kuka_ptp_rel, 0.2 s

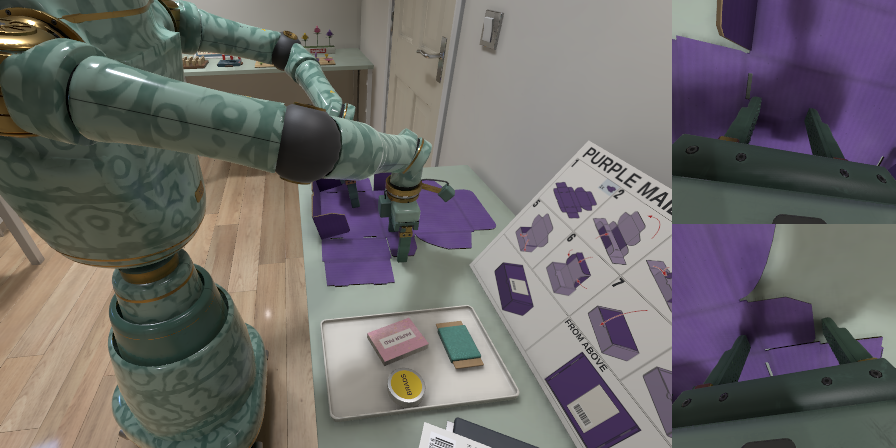R joints 85 10 -106 59 111 -77 75, 561 -66 15, 2 5 -100, -3 -100 -5, 90. L joints 81 31 -103 97 84 -79 95, 493 130 16, 19 -1 -98, -4 -100 0, 56. Torso joints 311. Base. Camera 374 -680 505, 7 81 -58, 100 -9 -1

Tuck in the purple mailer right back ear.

R: PTP_REL {A1 0.12, A2 -0.17, A3 0.05, A4 -0.05, A5 0.10, A6 -0.16, A7 0.15}
R: GRIP(89.6)
L: PTP_REL {A1 0.03, A2 0.05, A3 -0.01, A4 0.11, A5 -0.02, A6 -0.03, A7 0.08}
